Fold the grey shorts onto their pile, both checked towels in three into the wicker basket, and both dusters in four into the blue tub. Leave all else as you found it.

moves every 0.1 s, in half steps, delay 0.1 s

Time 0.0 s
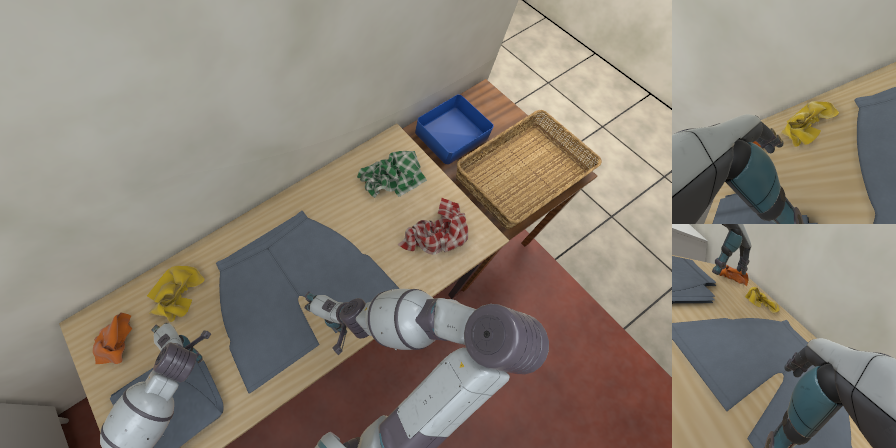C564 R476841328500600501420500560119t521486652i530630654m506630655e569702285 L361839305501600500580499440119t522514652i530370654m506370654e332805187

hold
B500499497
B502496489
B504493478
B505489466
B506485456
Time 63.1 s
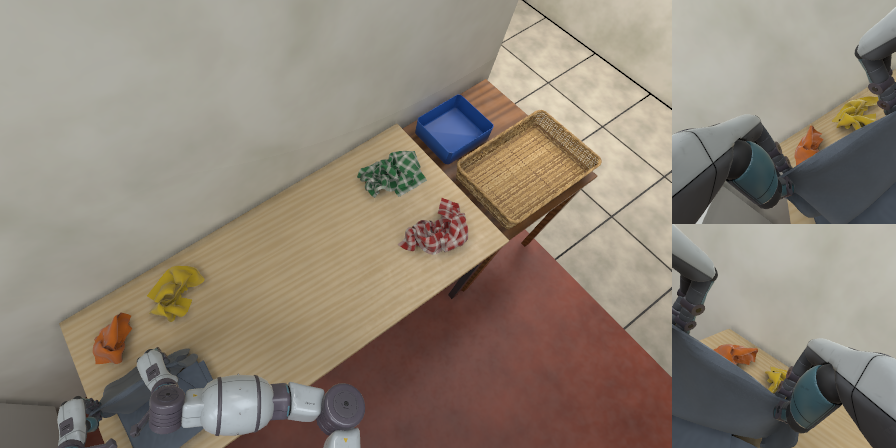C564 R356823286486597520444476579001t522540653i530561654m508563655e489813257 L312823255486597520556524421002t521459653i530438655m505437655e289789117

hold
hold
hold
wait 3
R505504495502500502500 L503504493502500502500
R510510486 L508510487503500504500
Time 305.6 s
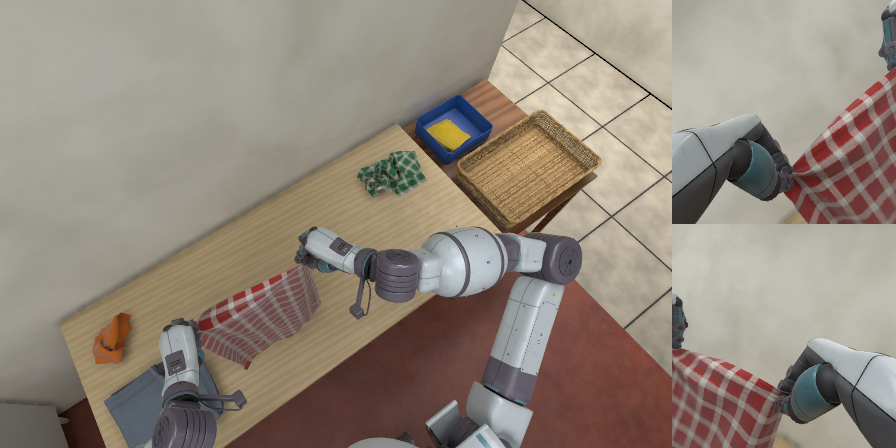C564 R470728336449585514438453563000t521550653i531564655m506559653e616742341 L408734293480588542537547420000t521452654i529434655m509440654e368758171

hold
hold
hold
hold
hold
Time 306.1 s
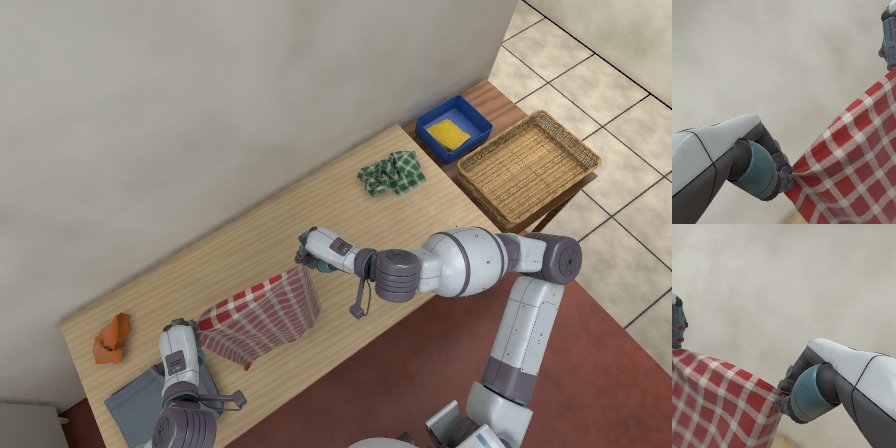C564 R470728336449585514438453563000t521550653i531564655m506559653e616742341 L408734293480588542537547420000t521452654i529434655m509440654e368758171

hold
hold
hold
hold
hold
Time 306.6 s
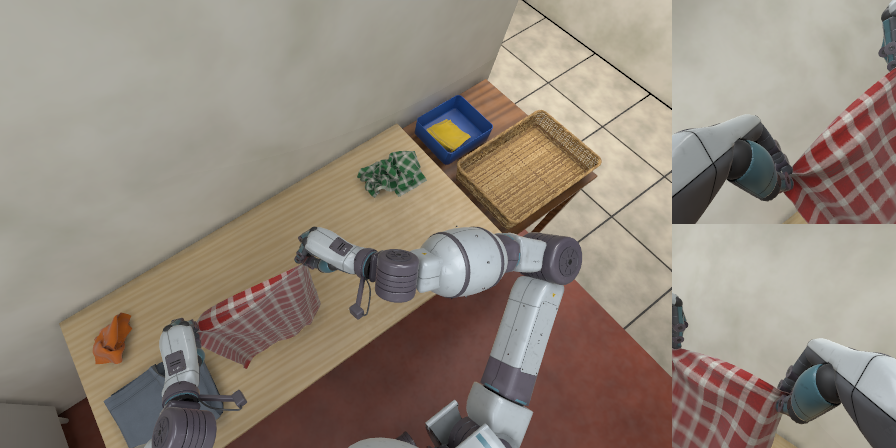C564 R470728336449585514438453563000t521550653i531564655m506559653e616742341 L408734293480588542537547420000t521452654i529434655m509440654e368758171

hold
hold
hold
hold
hold
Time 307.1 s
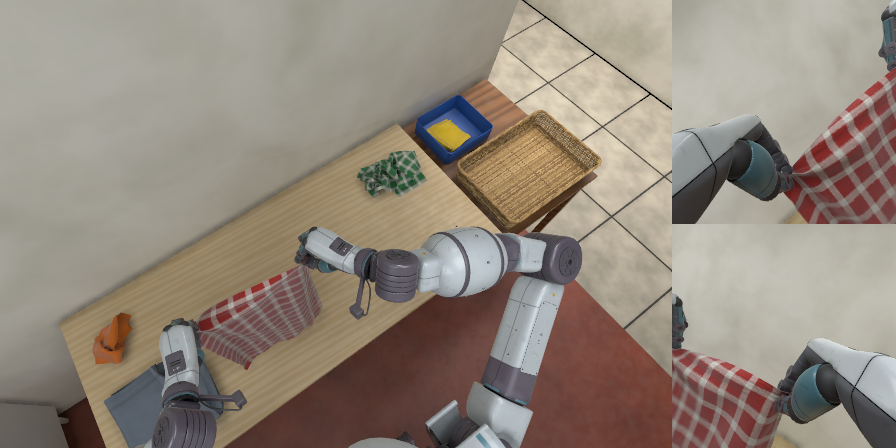C564 R470728336449585514438453563000t521550653i531564655m506559653e616742341 L408734293480588542537547420000t521452654i529434655m509440654e368758171

hold
hold
hold
hold
hold
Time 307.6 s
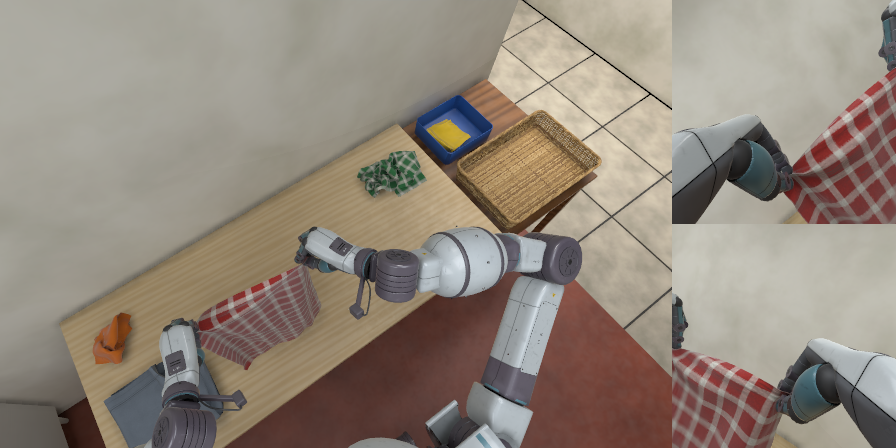C564 R470728336449585514438453563000t521550653i531564655m506559653e616742341 L408734293480588542537547420000t521452654i529434655m509440654e368758171

hold
hold
R505500491499500496500 L505498491498500500500
R511500482497500494500 L509498482494500499500
R516498473493502495500e494498501 L514498474491498497500
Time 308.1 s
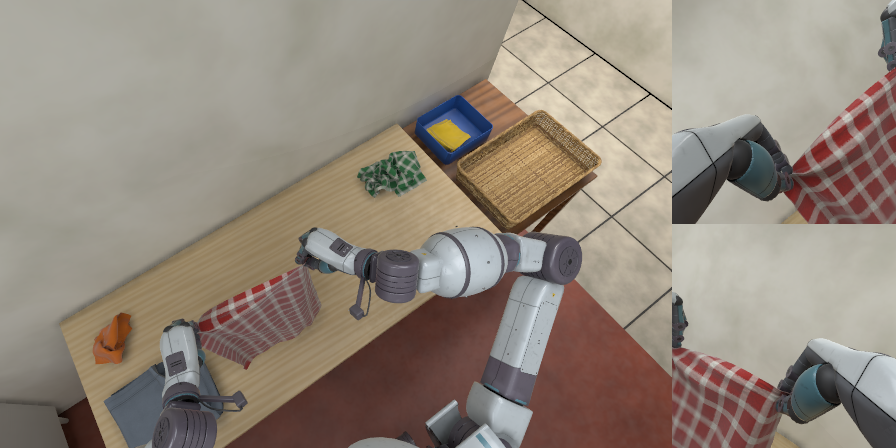C564 R470728335451586513437454563000t521550653i531564655m506559653e616742341 L409734291480589541537546419000t521452654i529434655m509440654e368758171

R520496469493502493500e487504506 L518498469491498495500
R523498464490502489500e489500506 L521500462489498494500
R526500460488502488500e495486497 L522500458487498492500
R531498453488502488500e493486497 L525498454485496492500
R534498446488502486500t505535483e484494504 L533498449483496493500
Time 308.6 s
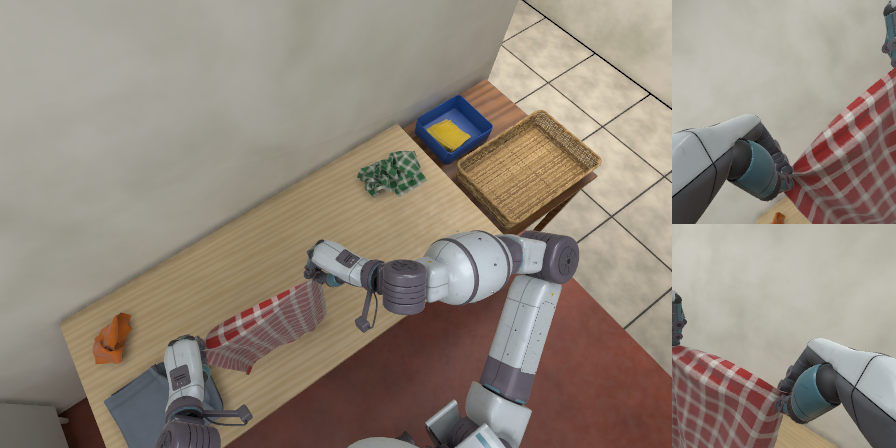C564 R476728325458590506435465568000t521550653i531564655m506559653e614741341 L414734282484593532541536416000t521452654i529434655m509441654e368755169

R542502441488502486500e488492502 L540500443483498493500
R545508438486502486500 L542506441483498493500
R542514443488502488500 L541512439483498493500
R532522457490500489500 L537520448485500492500
R505536491 L513532482e500504484
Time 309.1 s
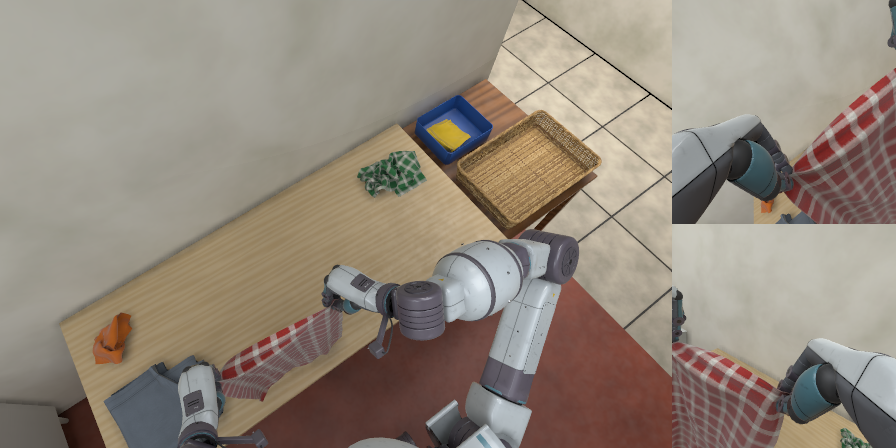C564 R487730309468595497433479572000t521551653i531564656m506559653e613739340 L425736266490598518545521413000t521452654i529434655m509441654e370750168

R480548527500500500500 L488544516498500500500
R463556550502500502500 L468554543502500502500
R460556557505500503500e500532510 L461558552504500501500
R462552554505500503500e502534512 L461556552504500501500
R465548550505500503500e500534512 L464548546507500503500
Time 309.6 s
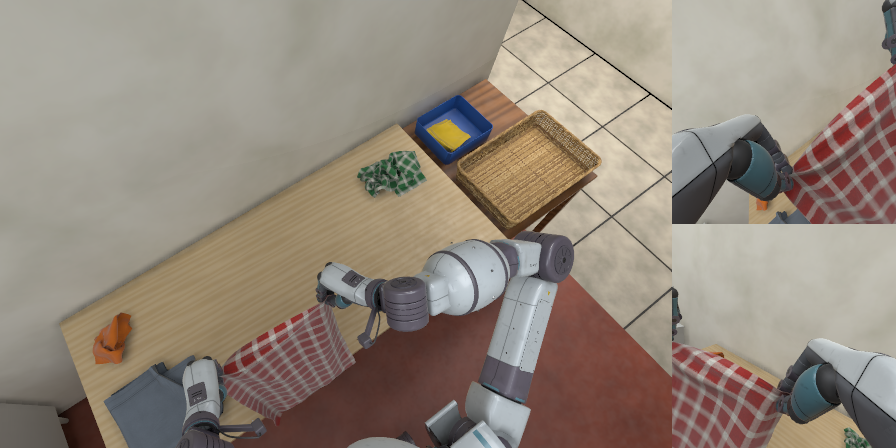C564 R481743318468595498433479571000t521551653i531564656m506559653e614745342 L420749273490598518544521413000t521452654i529434655m509441654e368756166

R467546548507500505500e498532510 L466546546507500503500
R465548550507500505500e493530509 L465546548507500503500
R463548552507500503500e493526509 L463546550507500503500
R462548554507502503500 L461548550507500503500
R463546552507502505500 L463548550507500503500
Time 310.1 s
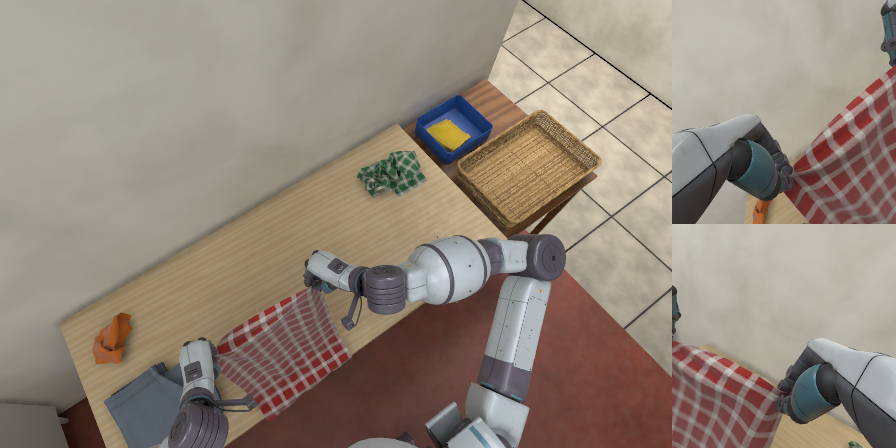C564 R472756331466594503434474570000t521551653i531564655m506559653e612753345 L411761285488597523544526414000t521452654i529434655m509441654e367764166

R463548550 L465548548507500503500
R465548550505500503500 L465548548507500503500
R465550548505500503500e489524508 L465548548507500503500e498524502
R465552548504500501500 L465550548
R467552548504502501500 L466550546
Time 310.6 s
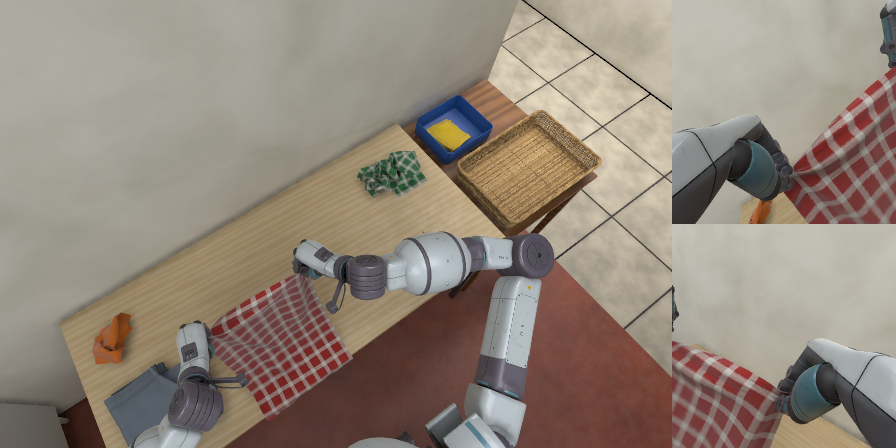C564 R462769345464593507435470569000t521551653i531564655m506559653e608760348 L402773298486595527543530415000t521452654i529434655m509441654e366771168

R467554548504502499500 L466552546502500502500
R465552548 L466552546504500501500
R466552546504500501500e481520507 L466552546
R466554546504502501500 L468554543
R468552545504502501500 L468552543502500502500e500518516
